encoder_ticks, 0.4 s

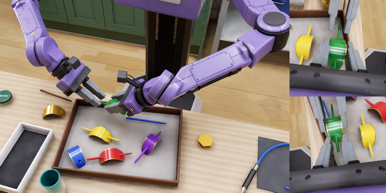R joints 78 39 96 86 102 63 -72, 565 -25 82, 2 76 -65, 100 -3 0, 22. L joints 88 38 81 84 118 58 -80, 563 25 80, -1 -76 -65, -100 1 0, 34. Torso joints 648. Camera 1045 309 768, -60 -23 -77, -35 94 0
2936,2490,3141,3025,3211,2765,1227,22,3052,2482,2974,3008,3396,2707,1134,34,648

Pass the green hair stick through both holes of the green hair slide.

2948,2452,3151,2934,3193,2690,1346,22,3054,2464,2952,3035,3369,2558,1323,24,648
